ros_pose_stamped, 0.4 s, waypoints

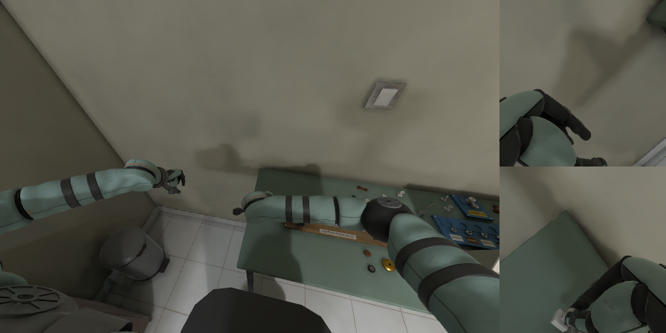R 460 22 71, 5 -18 -98, 99 -11 7, 0, tips 13 35 104, 14 45 106, 6 38 53. L 441 360 141, 0 -1 -100, -100 -4 0, 13, tips 12 -21 104, 13 -58 105, 5 -37 62. Base. Head 11 41. Camera 113 19 647, 69 15 -71, 20 -98 -1
right_pose: {position: {x: 0.4595, y: 0.0222, z: 0.0715}, orientation: {x: 0.743, y: 0.662, z: -0.041, w: 0.086}}
right_gripper: {position: 0.0000}
right_thumb: {thumb_x: 0.0127, thumb_y: 0.0347, thumb_z: 0.1045}
right_index: {index_x: 0.0137, index_y: 0.0448, index_z: 0.1056}
right_middle: {middle_x: 0.0056, middle_y: 0.0380, middle_z: 0.0526}
left_pose: {position: {x: 0.4413, y: 0.3600, z: 0.1412}, orientation: {x: 0.720, y: -0.694, z: 0.004, w: 0.001}}
left_gripper: {position: 0.0134}
left_thumb: {thumb_x: 0.0123, thumb_y: -0.0212, thumb_z: 0.1042}
left_index: {index_x: 0.0129, index_y: -0.0575, index_z: 0.1054}
left_middle: {middle_x: 0.0055, middle_y: -0.0367, middle_z: 0.0623}
base: {forward: 0.0000, left: 0.0000, turn_left: 0.000}
head: {pan: 0.199, tilt: 0.720}

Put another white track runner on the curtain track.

right_pose: {position: {x: 0.4585, y: 0.0164, z: 0.0718}, orientation: {x: 0.744, y: 0.661, z: -0.031, w: 0.092}}
right_thumb: {thumb_x: 0.0138, thumb_y: 0.0438, thumb_z: 0.1019}
right_index: {index_x: 0.0149, index_y: 0.0358, index_z: 0.1024}
right_middle: {middle_x: 0.0056, middle_y: 0.0380, middle_z: 0.0525}
left_pose: {position: {x: 0.4413, y: 0.3601, z: 0.1412}, orientation: {x: 0.722, y: -0.692, z: 0.005, w: 0.003}}
left_gripper: {position: 0.0128}
left_thumb: {thumb_x: 0.0124, thumb_y: -0.0215, thumb_z: 0.1042}
left_index: {index_x: 0.0128, index_y: -0.0572, index_z: 0.1054}
left_middle: {middle_x: 0.0055, middle_y: -0.0368, middle_z: 0.0625}
base: {forward: 0.0000, left: 0.0005, turn_left: 0.000}
head: {pan: 0.184, tilt: 0.722}
